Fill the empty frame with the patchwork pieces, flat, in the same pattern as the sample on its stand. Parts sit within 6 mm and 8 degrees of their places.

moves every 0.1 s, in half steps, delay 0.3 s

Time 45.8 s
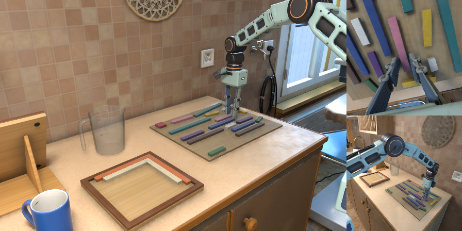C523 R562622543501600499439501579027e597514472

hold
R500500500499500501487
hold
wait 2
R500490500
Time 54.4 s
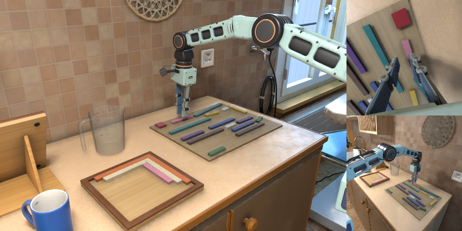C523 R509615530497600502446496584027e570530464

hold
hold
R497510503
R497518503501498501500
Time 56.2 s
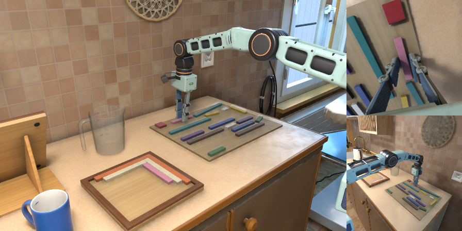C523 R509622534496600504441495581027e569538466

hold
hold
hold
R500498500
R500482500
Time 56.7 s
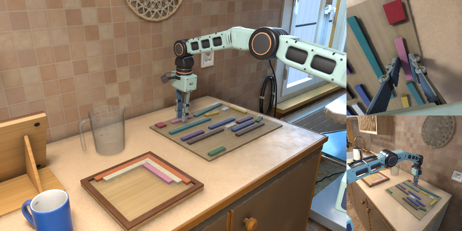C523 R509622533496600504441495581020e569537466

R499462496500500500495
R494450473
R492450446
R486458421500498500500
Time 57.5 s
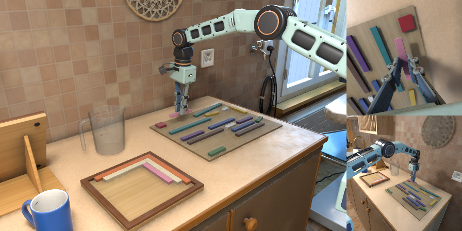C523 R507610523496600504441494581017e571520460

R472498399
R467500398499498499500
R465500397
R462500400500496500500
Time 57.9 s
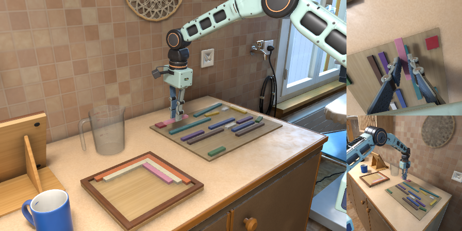C523 R502608501496600504439494579017e570506449

R460500404
R454500404499498501500
R452500404497498500500
R449502406
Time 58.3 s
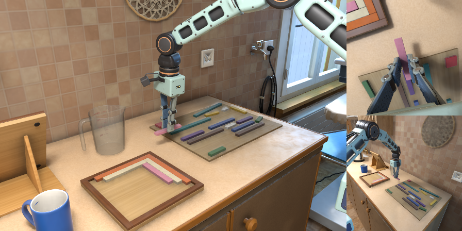C523 R494608479497600505438494578017e567501439

R446504409500496500500e466514453
R444510410
R445516412
R450522424499498501500
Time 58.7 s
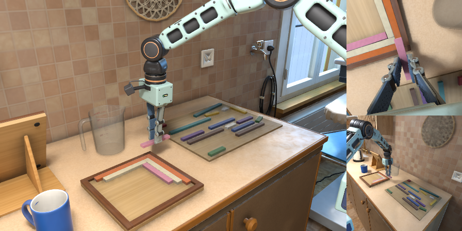C523 R484608458496600504437495578017e562501430

R457524437
R467522454
R476518468
R488508484
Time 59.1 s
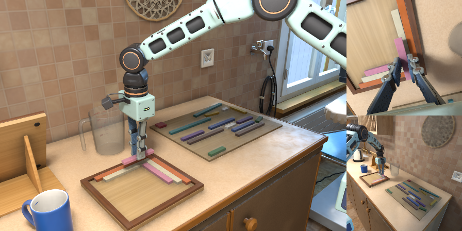C523 R472612440497600504435495576017e554507421

hold
R500500500500498500500
hold
hold
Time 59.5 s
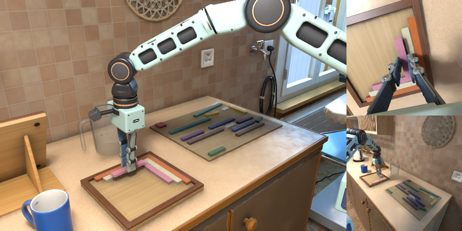C523 R467615432496600504435495576017e550512417

R501508501
R503516503
R501520504
R500514503
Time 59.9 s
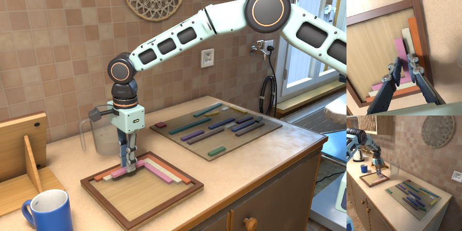C523 R467615432496600504435495575017e550512417

R500508506
R501504507
hold
R501500504
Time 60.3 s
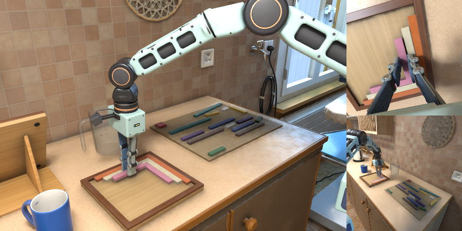C523 R467619433496600504435495575017e549513418

hold
hold
R500500503503500500510
R500500503503500500509
hold
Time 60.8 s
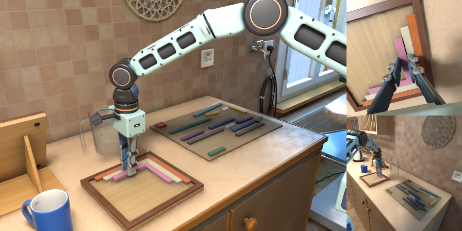C523 R467619433496600503435495576017e549514418

hold
R501492501
R504474504500502500500
R516462518499508499500
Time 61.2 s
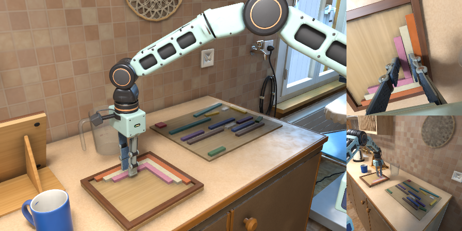C523 R467619434496600504435494576026e549513418

R536462540497516500500
R553472562497524500500
R565478576497528500500
R568488579497530500500
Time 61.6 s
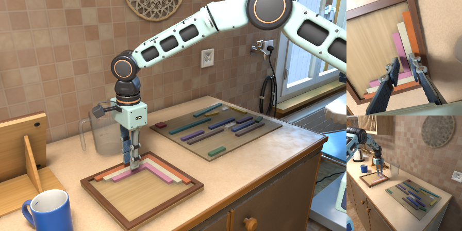C523 R469614437497600504438495578027e551510418

R569496583499530499500
R570500585499532499500
R569500580497530500500
R568500582497530500500
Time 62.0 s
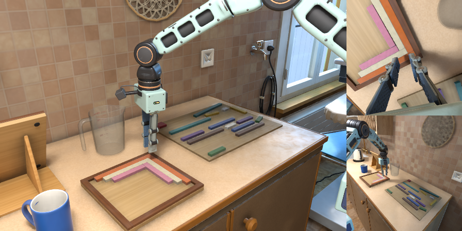C523 R484610453497600503456496590027e560501425

R569500583499532499500
R568500582499530499500
R570500582500530500500
R573500585500532500500
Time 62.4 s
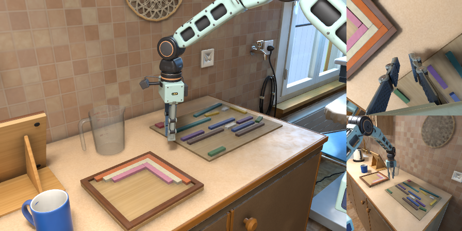C523 R499610471497600502478497598027e567497432

R570500582497532500500
R569500583499530499500
R570500585499530499500
R570500582499532499500
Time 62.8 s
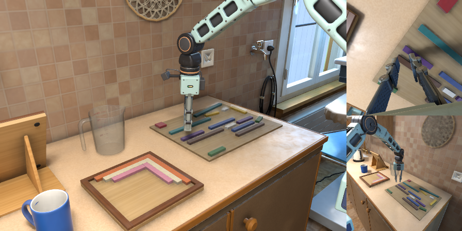C523 R514610489498600502502498600027e573495438

R571502582499532499500
R569502583500532500500
R568500582500530500500e517518534
R569498580499530499500e515522535
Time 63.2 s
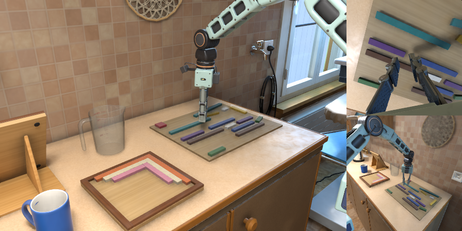C523 R530610507499600501526500597027e579496446

R571500582499530499500e518526541
R573500585500530500500e520530544
R570502582500530500500
R569506583500532500500
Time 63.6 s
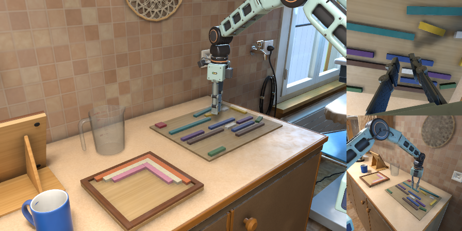C523 R545609525499600500548500588027e583500454

R569512583499532499500
R565520576499528499500
R556526565500524500500
R544524552503520500500
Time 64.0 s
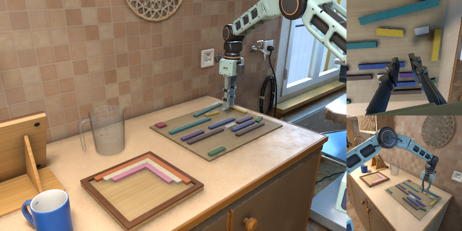C523 R560610543499600499567501574027e588508464

R533520540501514499500
R517514522501508499500
hold
R501500501
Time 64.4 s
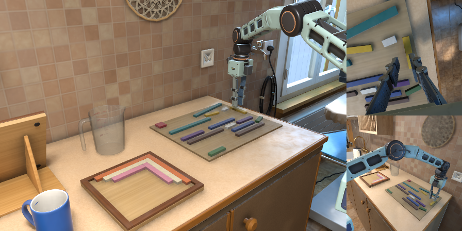C523 R572615556500600498579501562027e593521474

hold
hold
R499512501501500501500
R499522501
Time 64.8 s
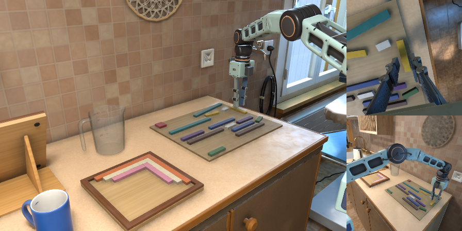C523 R573616558500600499580501560027e594524476

R500524500
R500518500
R500512500
R500506500
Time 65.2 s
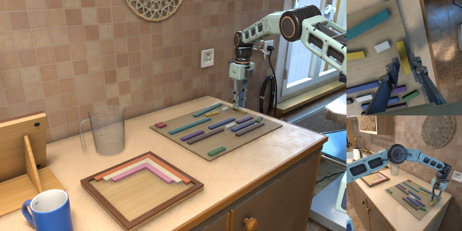C523 R573620558500600499580501560027e594525477

hold
R500500500
hold
hold
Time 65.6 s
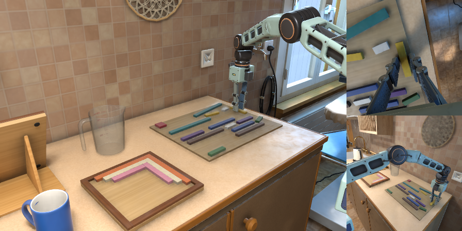C523 R573622558500600499580501560027e594526477

R500500500500500500487
hold
hold
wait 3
R500490500500500500495
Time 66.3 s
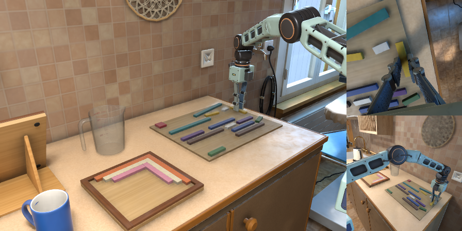C523 R573622558500600499580501560018e594526477

R499472499
R491456487
R478450466
R462452445
R449462428
R444478419500498500500
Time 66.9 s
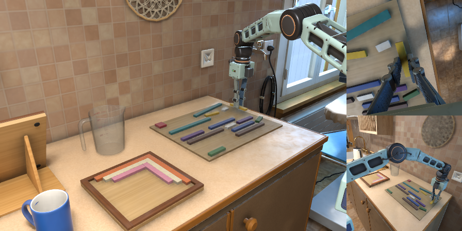C523 R572617557499600499580501560017e593522475

R440490414
R441496413
R441500416499498499500
R438500413
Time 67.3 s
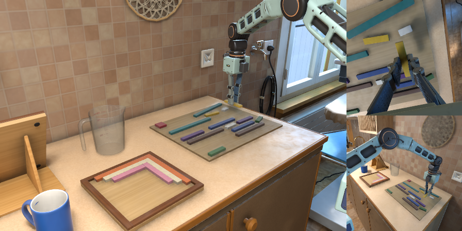C523 R562609543499600500580500560017e589507464

R438500413
R440500412
R441500413497498500500
R440500412
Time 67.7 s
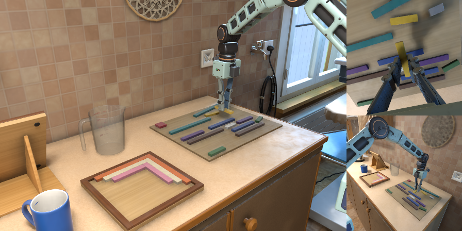C523 R549608524500600501579500561017e583499453

R440500414
R438500413500498500500
R440500414
R441500413e476492452
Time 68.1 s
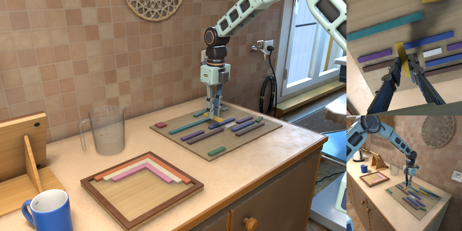C523 R536608505500600500578500562017e579493442

R441500413499498501500
R441500413
R438498413
R438500413
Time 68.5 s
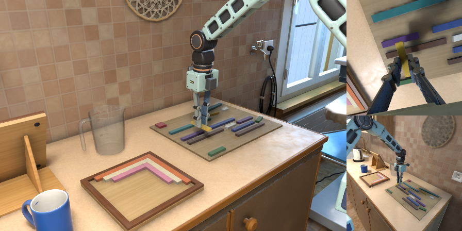C523 R523608486500600500578500563017e574491432

R438500413499498499500
R441500413
R441502413
R441506416499498501500
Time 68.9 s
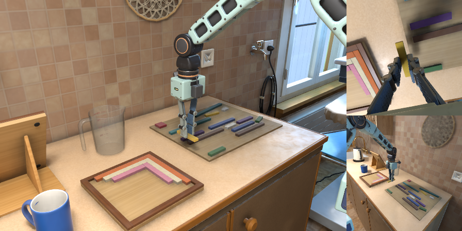C523 R510608467500600500577500563017e569491423

R440512412
R445520420
R450524429501498501500
R463524447
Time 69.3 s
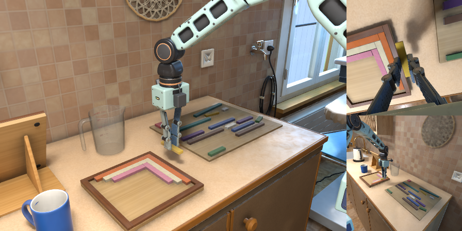C523 R497609449501600500576500564017e564493415

R472520460
R483514475499500501500
hold
hold
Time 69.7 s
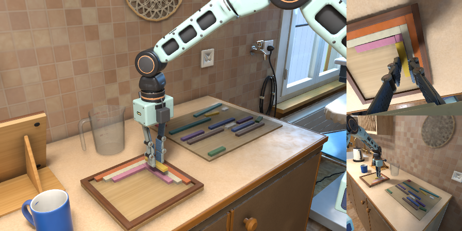C523 R486613433501600501576499565017e557499408

hold
R500508500
R500516500
R500518500
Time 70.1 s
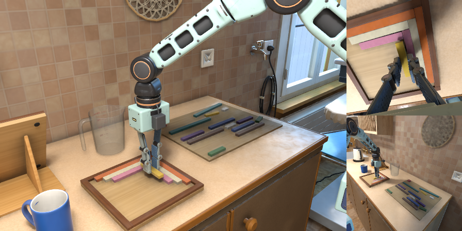C523 R484615430500600500576500565017e556500407

R501514501
R500508506
R500502508
hold
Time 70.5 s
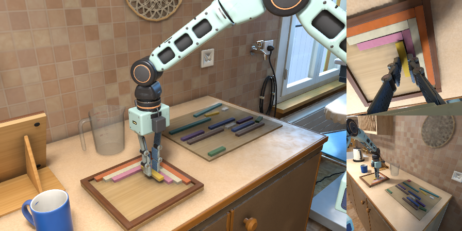C523 R484618430500600500576500565017e555501407

hold
R501500501501502499510
R501500501501502499509
R501502501500500500500
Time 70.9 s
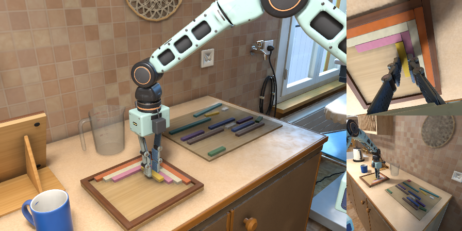C523 R484619431500600500576500565017e555502408

hold
R501498501
R501484504500498500500
R505466512500496500500
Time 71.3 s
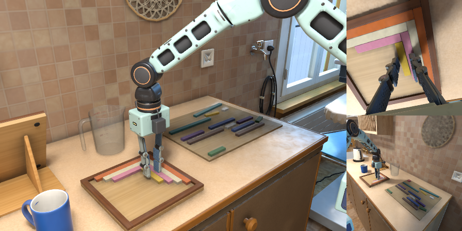C523 R484619431500600500576500565026e555502408

R518460535500488500500
R531466561500478500500
R541476584500472500500
R546486593500468500500
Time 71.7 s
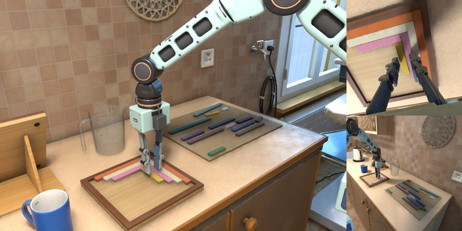C523 R485615433500600500575500566027e556500408

R548494599500466500500
R548498599501466499500
R550500601501466499500
R548500599500466500500e520504549
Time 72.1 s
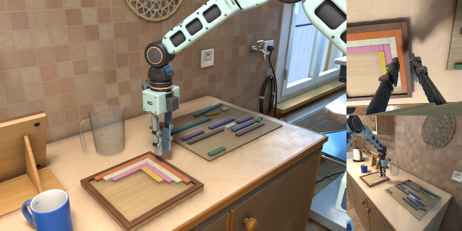C523 R493610449500600500561500580027e562495417

R548500599500466500500
R548500596501468499500
R550500598501468499500
R548500599500466500500
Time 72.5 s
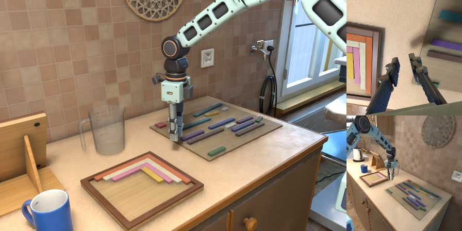C523 R504609471500600500538500592027e567495429

R548500599500466500500
R548500599501466501500
R548500596503466500500
R548500596501466499500
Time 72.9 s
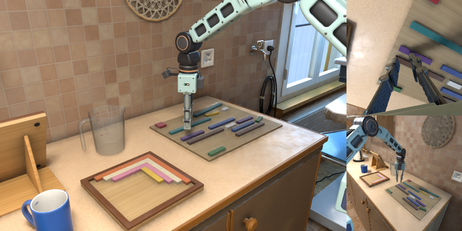C523 R514609492500600500514500599027e572498441

R550502601500466500500
R550504601500466500500
R548510599503466500500
R546516593503468500500
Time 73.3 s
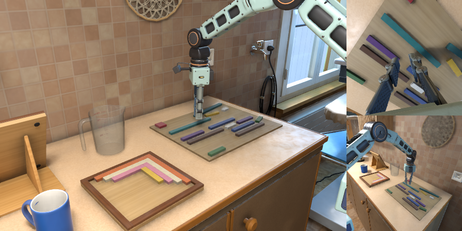C523 R525609513500600500488500599027e578503453

R542524583501472501500
R536526573501476501500
R525524552500482500500
R518518538501488499500
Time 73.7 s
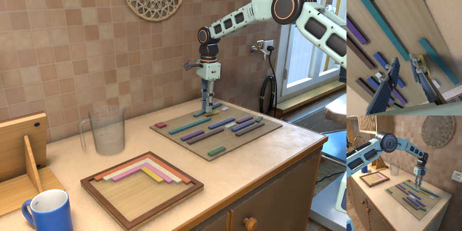C523 R535611534500600500463500593027e583514466

R509510519503494500500
R503502506
hold
hold
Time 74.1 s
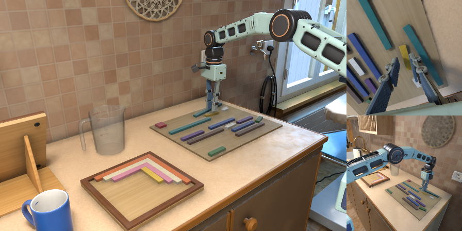C523 R541616547500600499450501587027e585527474

R499510499499500499500
R499520499
R500524500
R500518500
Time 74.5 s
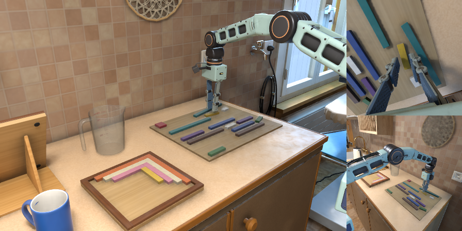C523 R542617548500600500449500586027e586527474

R500512500
R500508500
hold
hold
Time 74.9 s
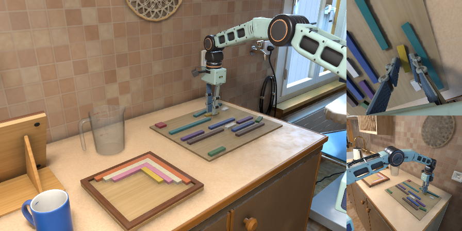C523 R542621547500600499449501586027e585530474

hold
R500500500500500500487
hold
hold
hold
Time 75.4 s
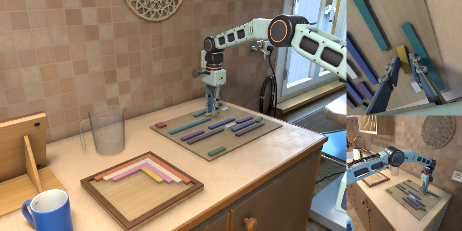C523 R542622547500600499449501586027e585530474

hold
hold
R500490500500500500495
R499472499
R491456487
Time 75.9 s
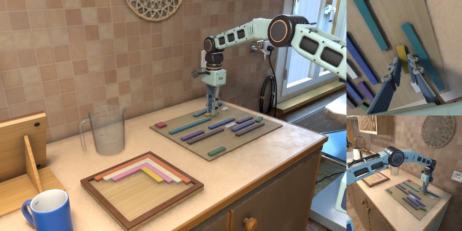C523 R542622547500600499449501586018e585530474

R478446463500498500500
R462452437500496500500
R451464418
R446480409499496499500
